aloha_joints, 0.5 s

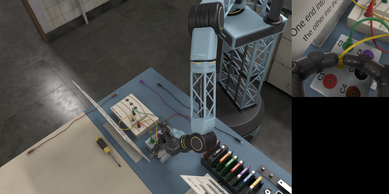R joints -45 68 13 74 110 -72 52, 698 476 62, 55 -56 -62, -72 -69 -2, 5, tips 0 -15 157, 30 97 175, 0 13 159, -30 97 176. Torso joints 578. Base. Camera 817 1086 1157, -12 -63 -77, -93 34 -13
[-0.783, 1.193, 0.224, 1.297, 1.919, -1.259, 0.914, 0.03, 0.000, -0.015, 0.157, 0.030, 0.097, 0.175, 0.000, 0.013, 0.159, -0.030, 0.097, 0.176, 0.578, 0.000, 0.000, 0.000]

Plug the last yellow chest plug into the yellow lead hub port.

[-0.784, 1.214, 0.222, 1.285, 1.915, -1.253, 0.919, 0.00, 0.000, -0.004, 0.151, 0.030, 0.095, 0.176, 0.000, -0.008, 0.147, -0.030, 0.095, 0.176, 0.577, 0.000, 0.000, 0.000]
